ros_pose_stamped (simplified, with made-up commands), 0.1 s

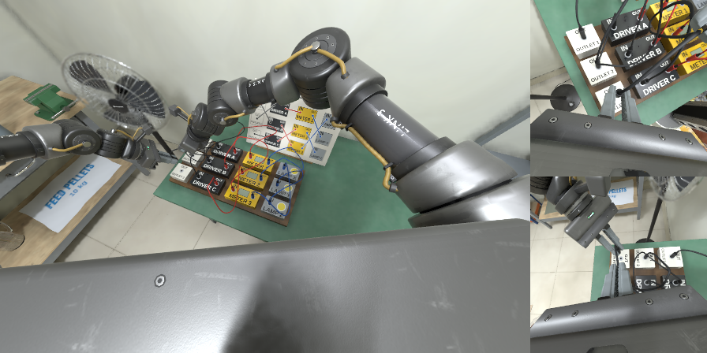R 541 249 228, 18 65 -74, 96 -28 -1, 3. L 560 330 137, 24 -52 -82, -90 -43 1, 12. Base. Camera 116 -4 732, 49 -5 -87, -9 -100 0
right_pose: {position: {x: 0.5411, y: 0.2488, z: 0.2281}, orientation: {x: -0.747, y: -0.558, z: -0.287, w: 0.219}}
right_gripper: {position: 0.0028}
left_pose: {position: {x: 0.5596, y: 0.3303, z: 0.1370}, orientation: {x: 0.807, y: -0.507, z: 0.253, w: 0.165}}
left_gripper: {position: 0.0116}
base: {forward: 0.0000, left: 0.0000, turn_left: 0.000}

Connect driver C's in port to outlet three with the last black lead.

right_pose: {position: {x: 0.5416, y: 0.2452, z: 0.1973}, orientation: {x: -0.723, y: -0.578, z: -0.297, w: 0.234}}
right_gripper: {position: 0.0000}
left_pose: {position: {x: 0.5584, y: 0.3342, z: 0.1104}, orientation: {x: 0.805, y: -0.512, z: 0.254, w: 0.161}}
left_gripper: {position: 0.0000}
base: {forward: 0.0001, left: 0.0000, turn_left: 0.000}
